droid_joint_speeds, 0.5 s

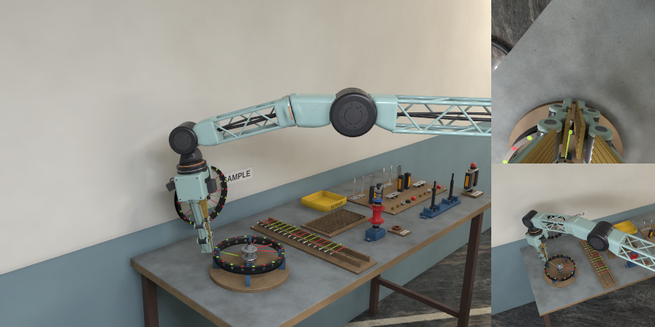R joints 2 83 23 1 83 3, 1094 -27 77, -15 1 -99, -8 -100 0, 5. Torso joints 260. Base. Camera 802 1319 733, 12 -95 -28, -99 -12 0

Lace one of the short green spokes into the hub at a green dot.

[0.00, -0.03, 0.03, -0.01, -0.15, 0.00, 1.00, 0.000, 0.000, 0.000, 0.000]
